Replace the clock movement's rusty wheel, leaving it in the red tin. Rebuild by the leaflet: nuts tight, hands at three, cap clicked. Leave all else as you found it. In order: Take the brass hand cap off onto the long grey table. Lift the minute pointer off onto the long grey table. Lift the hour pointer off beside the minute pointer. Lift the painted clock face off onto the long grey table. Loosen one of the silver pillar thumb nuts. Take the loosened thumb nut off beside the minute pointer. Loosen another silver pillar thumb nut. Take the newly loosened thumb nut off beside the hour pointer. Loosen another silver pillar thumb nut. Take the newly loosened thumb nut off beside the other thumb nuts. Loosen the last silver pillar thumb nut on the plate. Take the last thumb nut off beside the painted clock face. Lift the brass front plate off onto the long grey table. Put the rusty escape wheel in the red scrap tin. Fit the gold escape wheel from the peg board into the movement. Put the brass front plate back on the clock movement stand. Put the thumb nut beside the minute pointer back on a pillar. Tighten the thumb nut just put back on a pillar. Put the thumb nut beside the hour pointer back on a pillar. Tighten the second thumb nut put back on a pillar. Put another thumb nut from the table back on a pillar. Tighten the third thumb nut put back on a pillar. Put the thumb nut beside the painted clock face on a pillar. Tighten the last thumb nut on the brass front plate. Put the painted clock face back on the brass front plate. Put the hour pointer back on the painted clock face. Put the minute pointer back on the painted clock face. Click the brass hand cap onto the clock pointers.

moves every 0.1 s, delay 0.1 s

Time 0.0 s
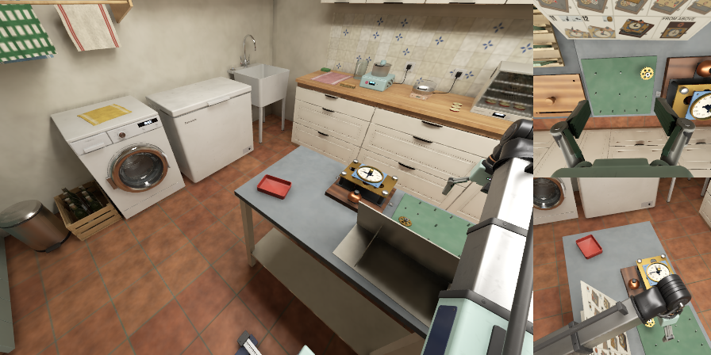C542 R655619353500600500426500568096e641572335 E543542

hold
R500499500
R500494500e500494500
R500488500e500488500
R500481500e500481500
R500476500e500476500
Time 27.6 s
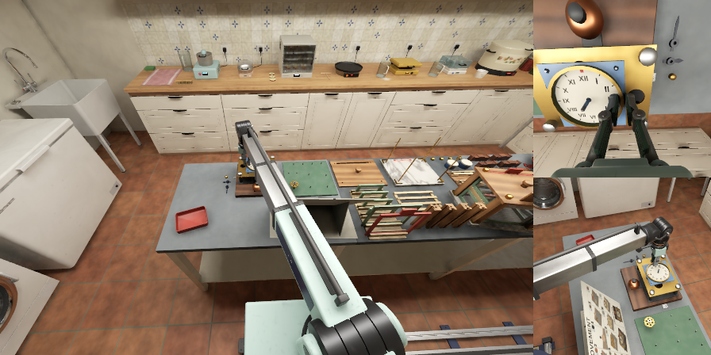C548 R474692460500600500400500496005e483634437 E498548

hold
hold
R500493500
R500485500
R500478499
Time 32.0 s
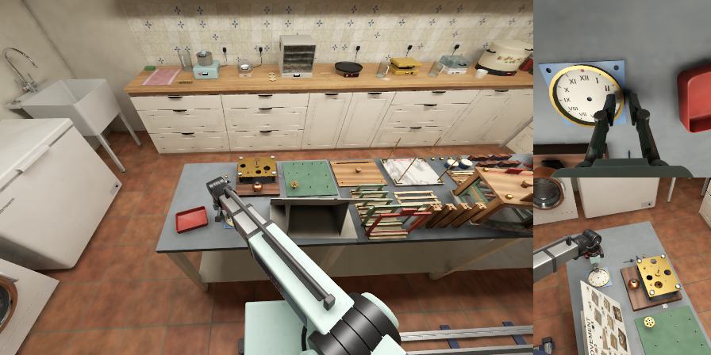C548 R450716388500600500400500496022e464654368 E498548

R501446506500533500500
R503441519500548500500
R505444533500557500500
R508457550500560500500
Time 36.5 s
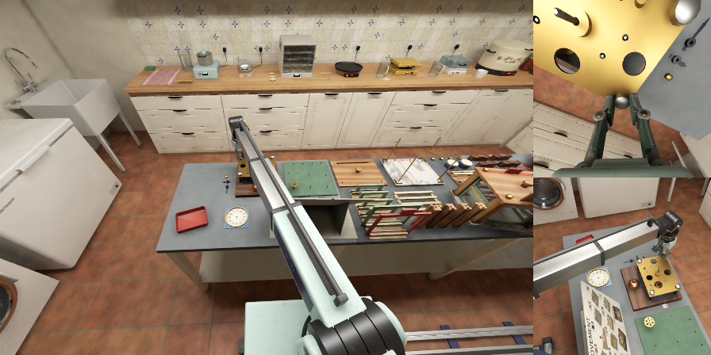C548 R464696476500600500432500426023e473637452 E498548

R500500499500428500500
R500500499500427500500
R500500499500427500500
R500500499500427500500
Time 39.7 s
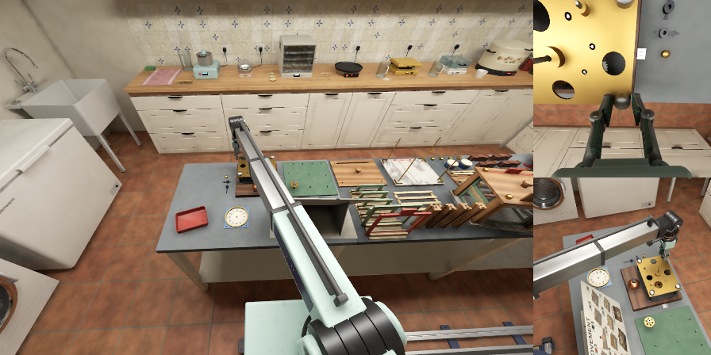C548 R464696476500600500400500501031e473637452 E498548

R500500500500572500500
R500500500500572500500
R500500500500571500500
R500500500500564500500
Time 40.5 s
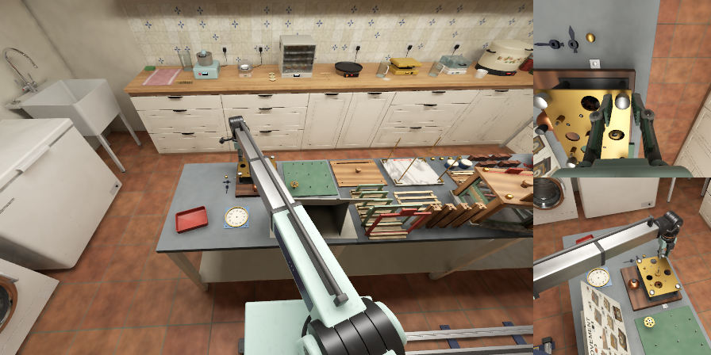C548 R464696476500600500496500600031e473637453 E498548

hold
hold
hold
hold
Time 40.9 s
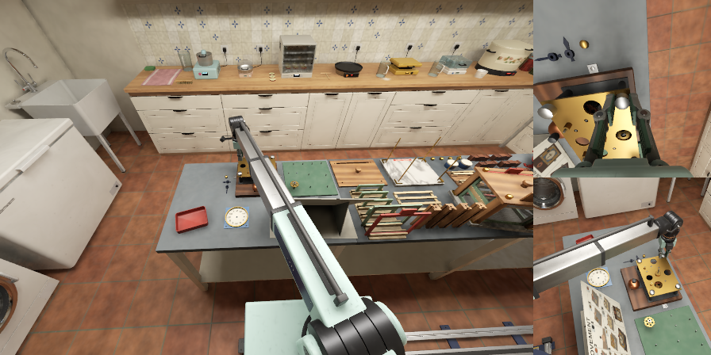C548 R464696476500600500509500600023e473637453 E498548

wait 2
R500500499500475500500
R500500499500450500500
R500500499500433500500
R500500499500428500500
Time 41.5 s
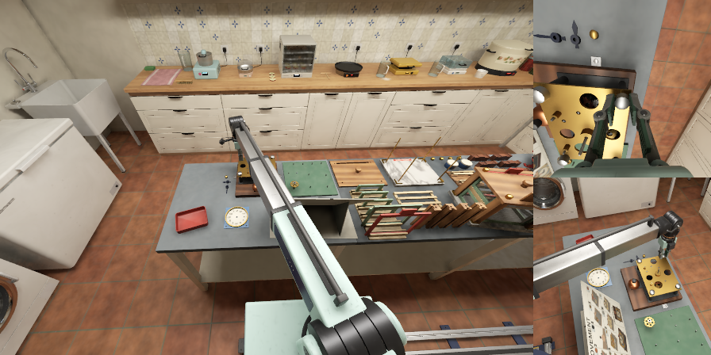C548 R464696476500600500473500596023e473637453 E498548

R500500499500427500500
R500500499500427500500
R500500499500427500500
R500500499500427500500
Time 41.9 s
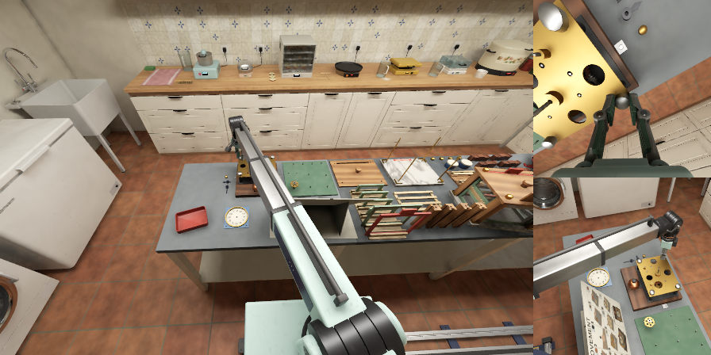C548 R464695476500600500408500540023e473637453 E498548

R500500499500427500500
R500500499500427500500
R500500499500426500500
R500500499500426500500
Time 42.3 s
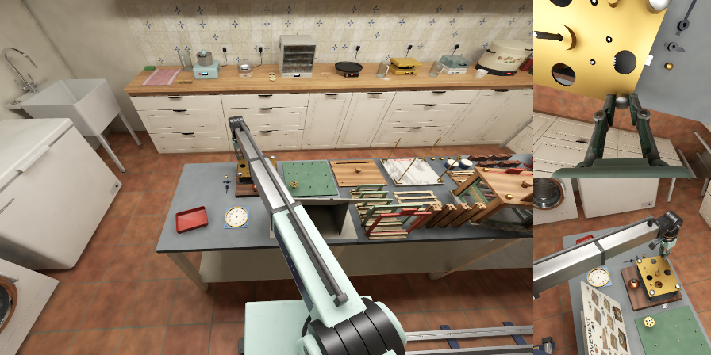C548 R464695476500600500411500454023e473637452 E498548

R500500499500427500500
R500500499500427500500
R500500499500427500500
R500500500500427500500
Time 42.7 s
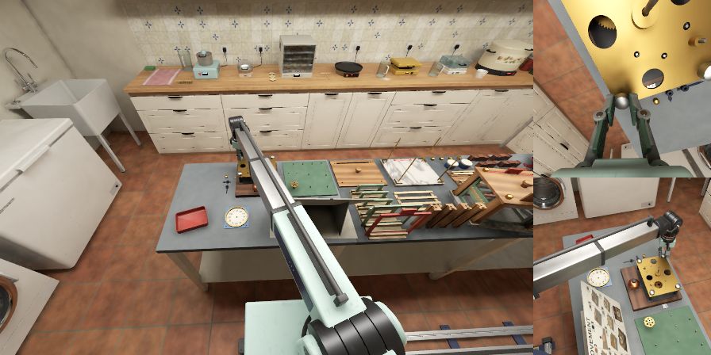C548 R464695476500600500481500402023e473637452 E498548

R500500500500427500500
R500500500500427500500
R500500500500427500500
R500500500500429500500
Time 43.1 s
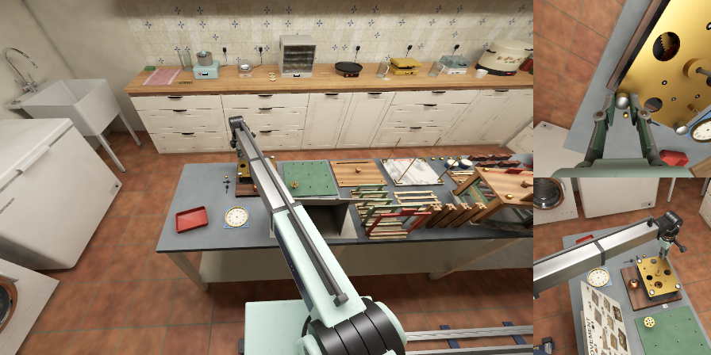C548 R464695476500600500573500432023e473637452 E498548

R500500500500436500500
R500500500500446500500
R500500500500458500500
R500500500500469500510
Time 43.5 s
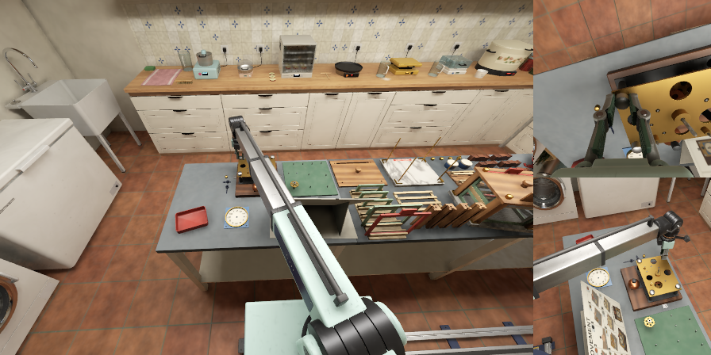C548 R464695476500600500600500495023e473637453 E498548

R500500500500481500508
hold
hold
R500500500500504500500
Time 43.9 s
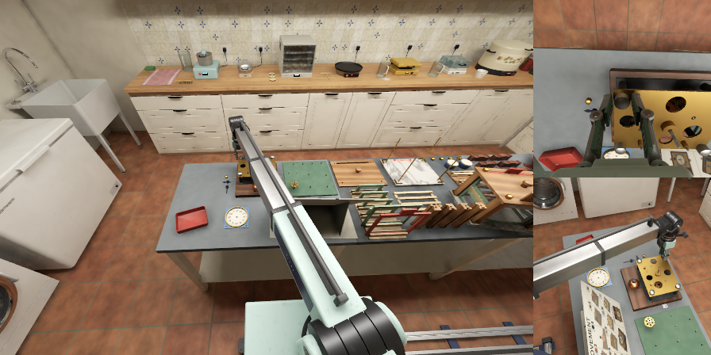C548 R464695476500600500599500511031e473637453 E498548

R500500500500525500500
R500500500500549500500
R500500500500565500500
R500500500500571500500
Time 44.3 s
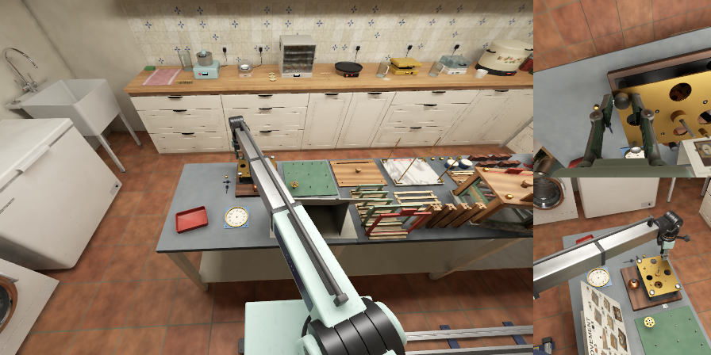C548 R464695476500600500593500465031e473637453 E498548

R500500500500572500500
R500500500500572500500
R500500500500573500500
R500500500500573500500
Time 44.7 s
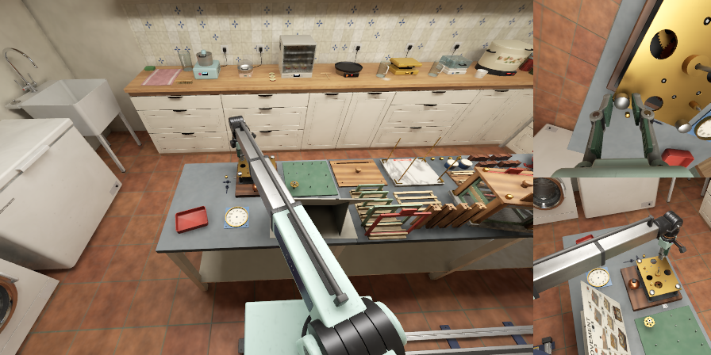C548 R464695476500600500531500405031e473637452 E498548

R500500500500573500500
R500500500499572500500
R500500500499572500500
R500500500500573500500
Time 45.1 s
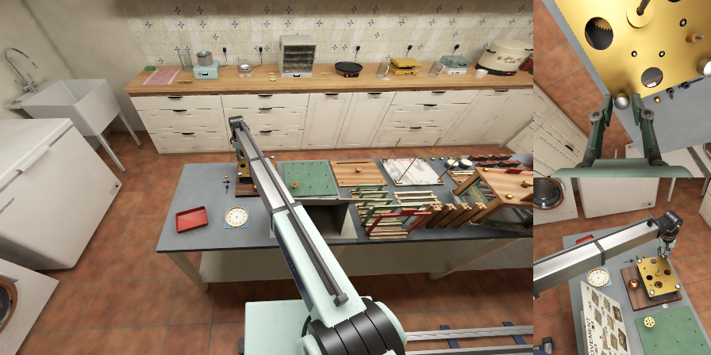C548 R464695476500600500446500416031e473637453 E498548

R500500500500573500500
R499500500500573500500
R500500500500572500500
R500500500500572500500
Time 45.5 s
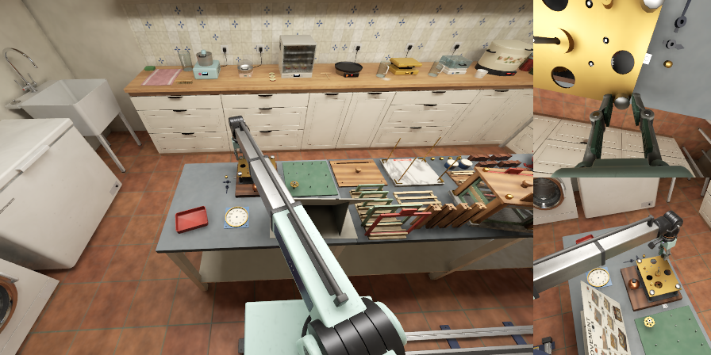C548 R464695476500600500402500479031e473637453 E498548

R500500499500572500500
R500500500500573500500
R500500500500573500500
R500500500500571500500
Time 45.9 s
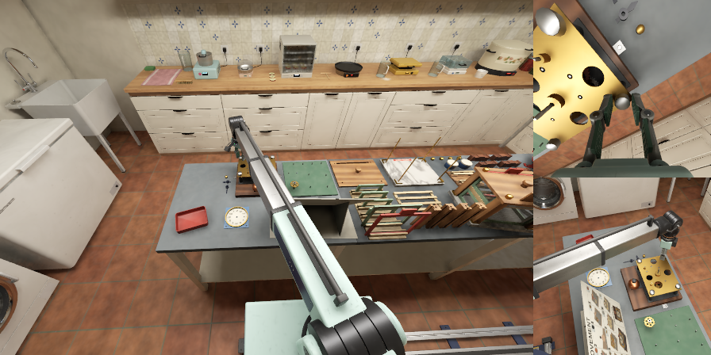C548 R464695476500600500422500563031e473637452 E498548

R500500500500563500500
R500500500500553500500
R500500500500542500500
R500500500500531500469
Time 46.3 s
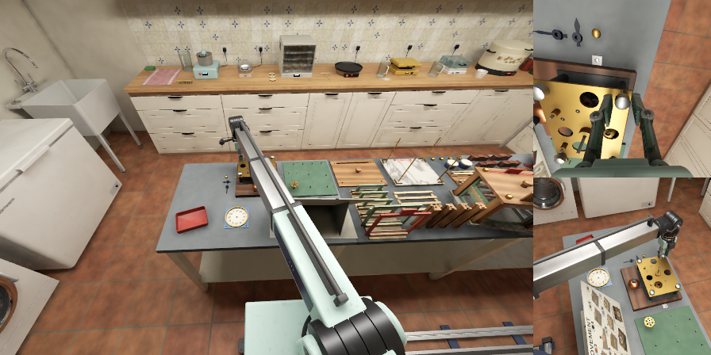C548 R464695476500600500491500600031e473637453 E498548

R500500500500519500500
hold
hold
hold
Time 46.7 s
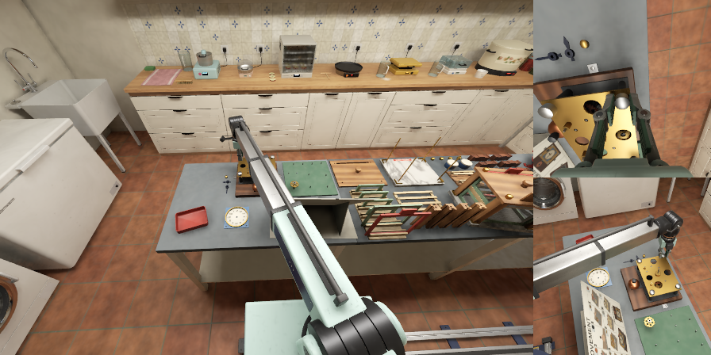C548 R464695476500600500508500600023e473637453 E498548

hold
R500500499500475500500
R500500499500450500500
R500500499500433500500
R500500500500429500500
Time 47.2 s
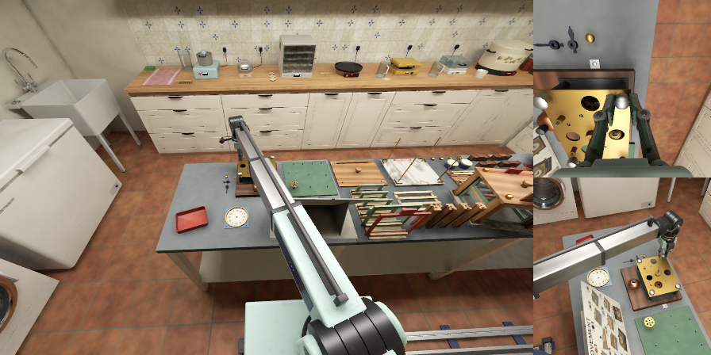C548 R464695476500600500483500598023e473637453 E498548

R500500500500427500500
R500500500500427500500
R500500500500427500500
R500500500500427500500
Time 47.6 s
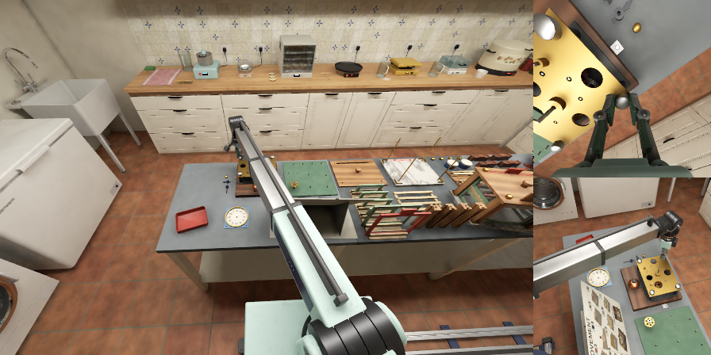C548 R464695476500600500408500539023e473637453 E498548

R500500500500427500500
R500500500500428500500
R500500500500428500500
R500500500500427500500
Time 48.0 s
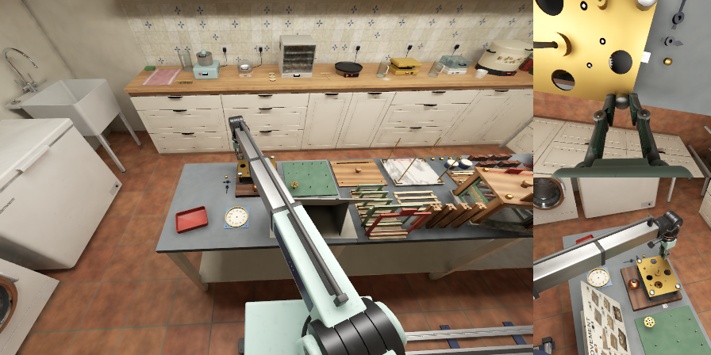C548 R464695476500600500412500453023e473637452 E498548

R500500500500427500500
R500500500500427500500
R500500500500428500500
R500500500500428500500
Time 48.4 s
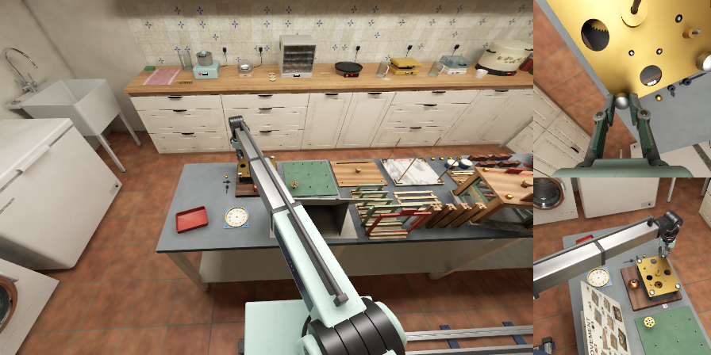C548 R464695476500600500471500404023e473637453 E498548

R500500499500427500500
R500500499500427500500
R500500499500427500500
R500500499500429500500
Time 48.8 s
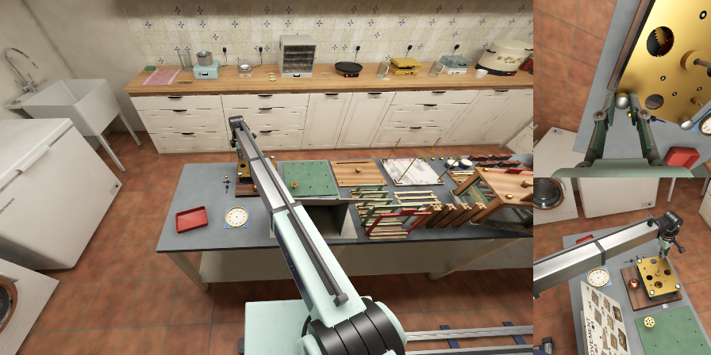C548 R464695476500600500565500424023e473637452 E498548

R500500499500437500500
R500500499500447500500
R500500499500458500500
R500500499500468500510
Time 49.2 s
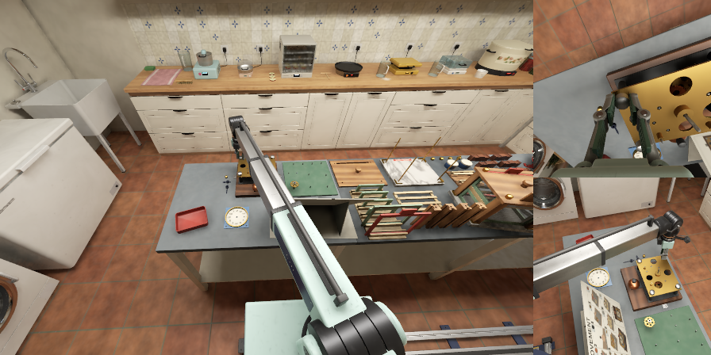C548 R464695476500600500599500488023e473637452 E498548

R500500499500481500508
hold
R500500500
R500500501500504500500
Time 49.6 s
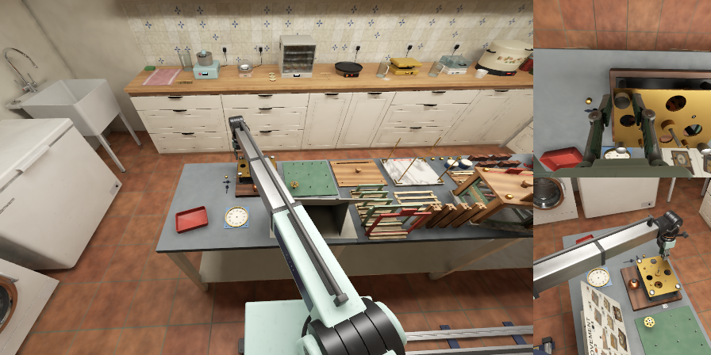C548 R464695476500600500599500511031e473637452 E498548

R500500501500525500500
R500500500500548500500
R500500500500565500500
R500500500500571500500
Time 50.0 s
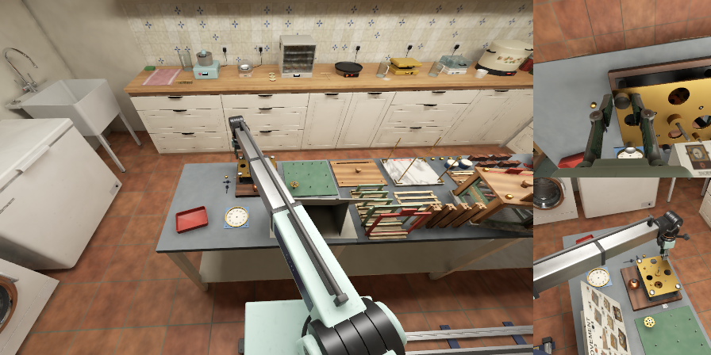C548 R464695476500600500599500485031e473637452 E498548

R500500500500572500500
R500500500500572500500
R500500500500572500500
R500500500500573500500
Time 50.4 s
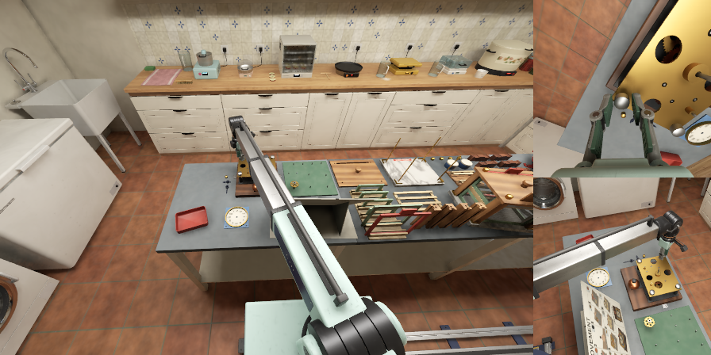C548 R464695476500600500542500409031e473637452 E498548

R500500500500573500500
R500500500500573500500
R500500500500572500500
R500500500500572500500
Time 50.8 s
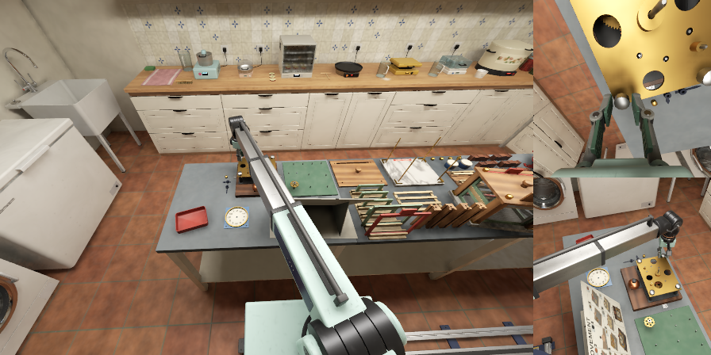C548 R464695476500600500455500411031e473637452 E498548

R500500500500573500500
R500500500500573500500
R500500500500573500500
R500500500500572501500
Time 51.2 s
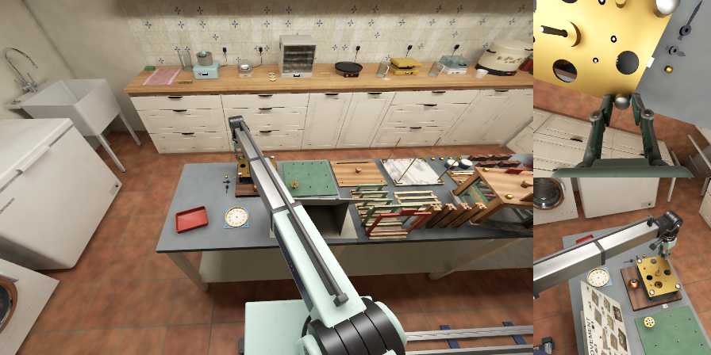C548 R464695476500600500402501479031e472637452 E498548

R500500500500572501500
R500500500500573500500
R500500500500573500500
R499500500500571500500
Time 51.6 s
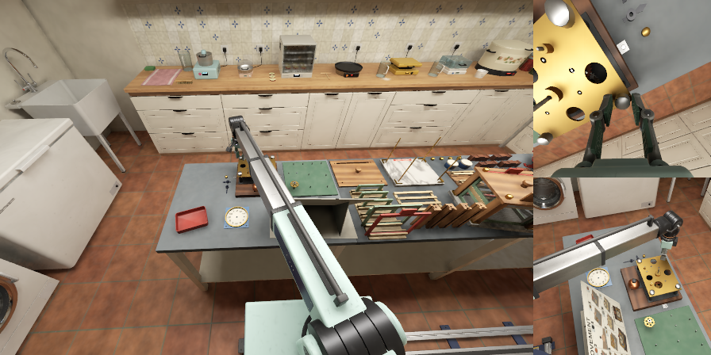C548 R464695476500600500422500563031e473637453 E498548

R500500500500563500500
R500500500500553500500
R500500500500541500500
R500500500500531500469
